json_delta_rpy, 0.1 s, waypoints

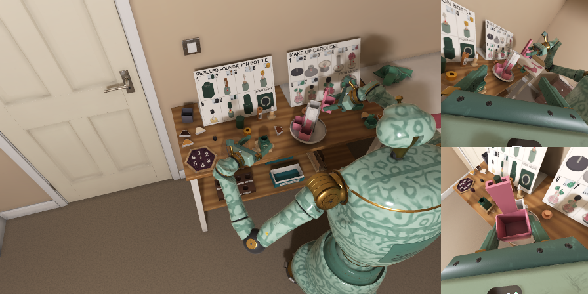R 554 -16 251, 48 58 -66, 77 -64 0, 55. L 426 361 262, 51 -86 -7, -80 -51 31, 110. Base. Camera -335 668 1338, 58 -11 -80, -25 -97 -5

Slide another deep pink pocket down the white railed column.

{"right": {"position": {"x": 8.2, "y": -0.9, "z": -5.4}, "rotation": {"roll": -0.3, "pitch": -0.6, "yaw": -0.1}, "grip": 0.41}, "left": {"position": {"x": -0.2, "y": -0.1, "z": 0.3}}, "base": {"forward": 0.0, "left": -0.4, "turn_left": 0.0}}
